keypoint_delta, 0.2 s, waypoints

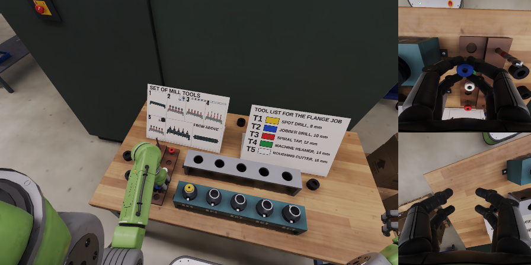R 598 641 123, -1 100 0, -88 0 48, 40, tips 19 -28 147, 18 28 147, -18 28 146, -18 -28 146. L -170 784 327, 0 100 0, -98 0 21, 4, tips 19 11 146, 18 -9 146, -18 -10 145, -18 11 146. Base. Camera 881, 0 79 62, 100 0 0

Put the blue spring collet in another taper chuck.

R500500501505501497497501501t500499499i500500500m500500500 L539469528505500498496500500t500493497i500513494m500511495r500489495 B500500500
